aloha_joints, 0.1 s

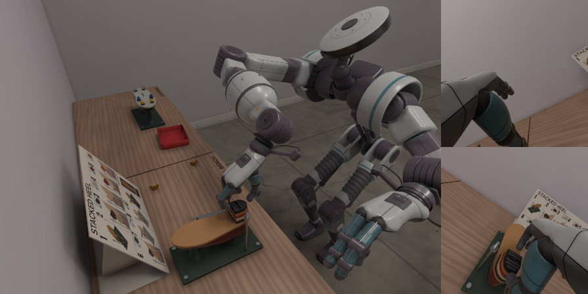R joints 143 5 -100 89 67 -79 90, 788 231 164, 5 1 -100, 100 -3 5, 36, tips 22 20 140, 23 98 142, 9 54 83. L joints 52 61 18 117 43 -63 24, 744 562 280, 61 10 -78, -78 -11 -62, 119, tips 21 14 152, 30 -130 154, 6 -130 154. Torso joints 289. Base. Camera 1097 730 761, -38 -74 -56, -88 47 -3
[0.907, 1.063, 0.308, 2.041, 0.759, -1.104, 0.415, 1.00, 0.021, 0.014, 0.152, 0.030, -0.130, 0.154, 0.006, -0.130, 0.154, 2.489, 0.086, -1.745, 1.549, 1.162, -1.380, 1.566, 0.30, 0.022, 0.020, 0.140, 0.023, 0.098, 0.142, 0.009, 0.054, 0.083, 0.289, 0.000, 0.000, 0.000]

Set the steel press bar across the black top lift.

[0.906, 1.063, 0.309, 2.043, 0.759, -1.105, 0.416, 1.00, 0.021, 0.013, 0.152, 0.030, -0.130, 0.154, 0.006, -0.130, 0.154, 2.534, 0.104, -1.713, 1.541, 1.214, -1.370, 1.484, 0.30, 0.022, 0.019, 0.141, 0.023, 0.096, 0.142, 0.009, 0.054, 0.091, 0.289, 0.000, 0.000, 0.000]
